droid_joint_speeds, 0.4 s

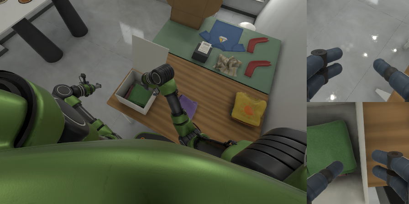R joints -38 7 121 18 -93 153, 405 71 167, 3 -5 -100, -33 -94 3, 37, tips 0 -28 145, 12 26 146, -12 26 146. L joints 55 -10 124 50 -104 46, 409 458 135, 63 27 -73, 22 -96 -17, 40, tips 0 29 146, 12 -28 146, -12 -28 147. Torso joints 621. Base. Camera 87 10 821, 35 5 -93, 15 -99 0

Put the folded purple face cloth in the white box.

[0.46, -0.35, 0.36, 0.36, 0.02, -0.34, 0.71, 0.000, 0.000, 0.000, 0.000, 0.000, 0.000, 0.000, 0.000, 0.000, 0.00, 0.00, 0.00, 0.00, 0.00, 0.00, 0.68, 0.000, 0.000, 0.000, 0.000, 0.000, 0.000, 0.000, 0.000, 0.000, 0.000, 0.000, 0.000, 0.000]
